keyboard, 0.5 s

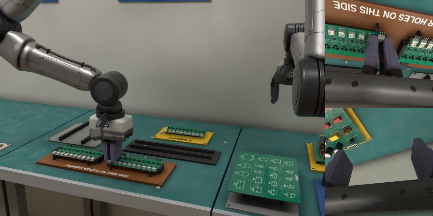R 364 234 868, 8 99 11, -83 0 56, 94. L -126 348 759, 0 100 0, -94 0 33, 7. Base. Camera 1186, 0 28 96, 100 0 0

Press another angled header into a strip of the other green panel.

L> r1 z5
